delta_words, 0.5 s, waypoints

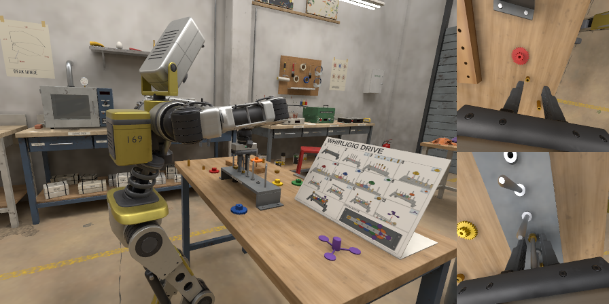R 78 311 1057, 0 100 0, -91 0 -42, 26. L -128 247 1295, 0 100 0, -91 0 -42, 35. Base. Camera 407, 1 22 98, 100 -2 0

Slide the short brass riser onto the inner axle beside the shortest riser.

R right 15 up 96 near 21 open 3 L left 11 down 76 away 41 tipaway 0 B500500500
